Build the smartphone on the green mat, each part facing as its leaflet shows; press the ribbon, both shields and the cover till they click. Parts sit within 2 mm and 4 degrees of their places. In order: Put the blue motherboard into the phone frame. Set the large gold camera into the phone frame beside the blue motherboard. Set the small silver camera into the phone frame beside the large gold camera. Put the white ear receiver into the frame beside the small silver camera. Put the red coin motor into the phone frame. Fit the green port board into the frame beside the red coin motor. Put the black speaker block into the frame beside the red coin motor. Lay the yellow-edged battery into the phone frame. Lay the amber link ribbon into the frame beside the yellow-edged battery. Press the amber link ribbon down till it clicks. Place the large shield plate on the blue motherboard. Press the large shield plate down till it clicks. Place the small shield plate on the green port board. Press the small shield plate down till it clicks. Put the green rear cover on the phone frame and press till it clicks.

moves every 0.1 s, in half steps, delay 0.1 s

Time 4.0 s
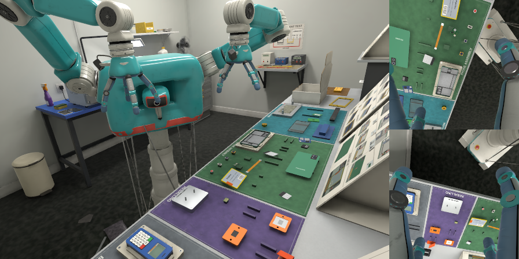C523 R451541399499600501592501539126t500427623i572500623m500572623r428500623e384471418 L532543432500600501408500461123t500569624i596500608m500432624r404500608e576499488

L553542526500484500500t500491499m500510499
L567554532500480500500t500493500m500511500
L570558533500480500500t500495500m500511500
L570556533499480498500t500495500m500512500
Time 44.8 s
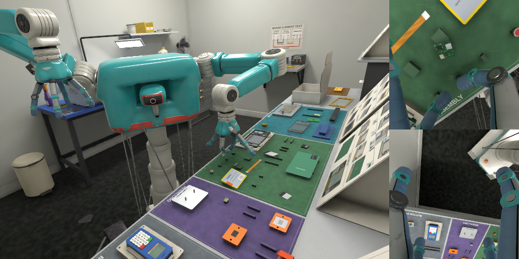C523 R403541401500600500594500534126t500427623i572500623m500572623r428500623e340482436 L521603432505600497439500420015t500514611i595500610m500486611r407500611e573532478

R499498503 L428514434496500497500
L447512452r498500498
L469506471
L487500489r498500498
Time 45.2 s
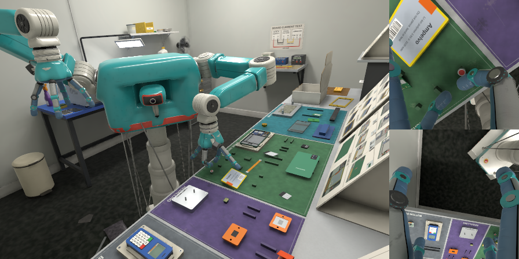C523 R403541401500600500594500534126t500427623i572500623m500572623r428500623e340482436 L506606418506600495439500420015t500514611i595500610m500486611r408500612e559536464

L496498497499500498500r498500498
Lr498500498
Lr498500498
hold
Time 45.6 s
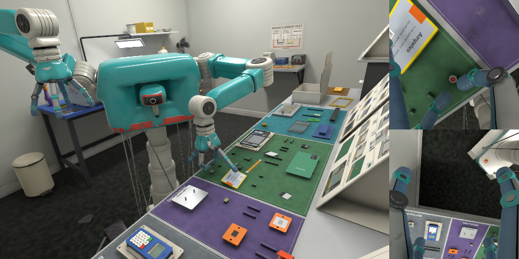C523 R403541402500600500594500534126t500427623i572500623m500572623r428500623e340482436 L505607416507600495439500420015t500514611i595500610m500486611r409500613e556537462

hold
R499496503 Lr496500497
R499494503
hold
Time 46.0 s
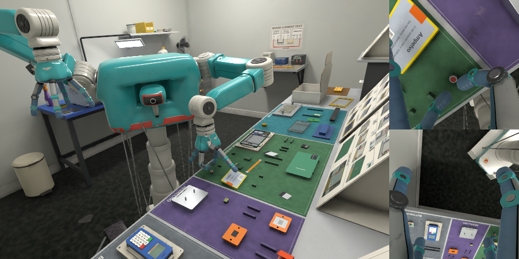C523 R403541402500600500594500534126t500427623i572500623m500572623r428500623e340482436 L505607416507600495439500420015t500514611i595500610m500486611r410500614e556537462

Lr497500497
Lr497500497
Lr497500497
L501504502
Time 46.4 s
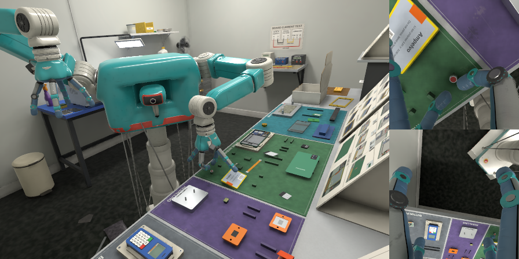C523 R403541402500600500594500534126t500427623i572500623m500572623r428500623e340482436 L505607416507600495439500420015t500514611i595500610m500486611r407500612e556537462

L503516501r497500497
L502522499r497500497
L500516500
L500506500
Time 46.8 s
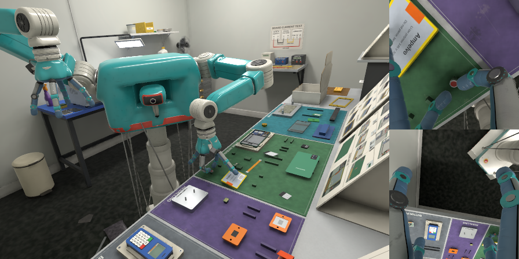C523 R403541402500600500594500534126t500427623i572500623m500572623r428500623e340482436 L505610416507600495439500420015t500514611i595500610m500486611r408500612e556539462

hold
L499498503
hold
hold
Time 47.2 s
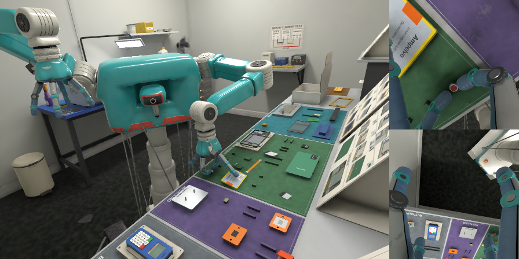C523 R403541402500600500594500534126t500427623i572500623m500572623r428500623e340482436 L505611416507600495439500420015t500514611i595500610m500486611r408500612e556539462

Lt500495500i501500499m500505500r496500496
hold
L500498500t500495500m500505500
Lt500495500m500505500
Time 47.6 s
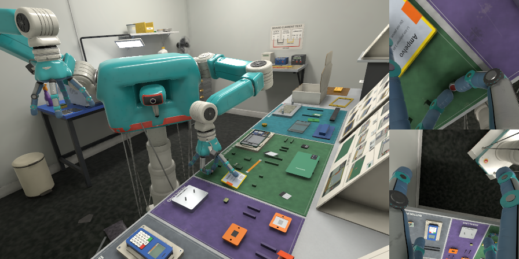C523 R403541402500600500594500534126t500427623i572500623m500572623r428500623e340482436 L505611416507600495439500420007t500510611i594500610m500490611r408500612e556539462

Lt500499499m500501499
Lt500498498i500500499m500504497r497500498
L499498503i499500501r499500499
L499494503t500497498i498500501m500505497r501500500
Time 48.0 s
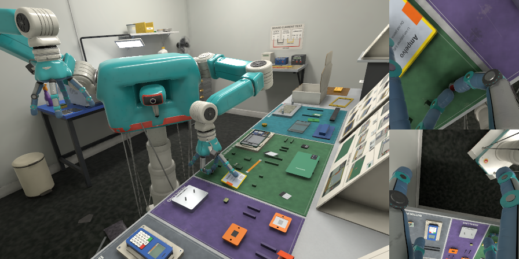C523 R403541402500600500594500534126t500427623i572500623m500572623r428500623e340482436 L505611415507600495439500420006t500509611i593500611m500490612r407500611e556539462

L501486502i499500501r502500501
L500476500r504500503
L504474507i497500502r504500503
L513480516501500502500i499500501
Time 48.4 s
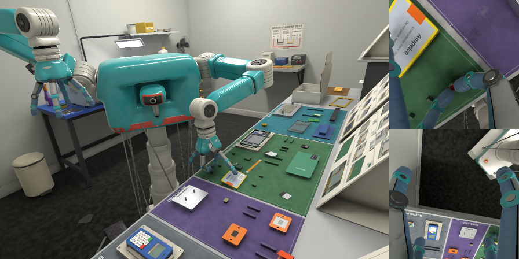C523 R403541402500600500594500534126t500427623i572500623m500572623r428500623e340482436 L505608416507600495439500420006t500509612i592500612m500490612r410500613e556538462

L531482533
L552478554501500502500i499500501r502500502
L564476568502500504500i499500500e565474562
L567480573504500503500e566476571
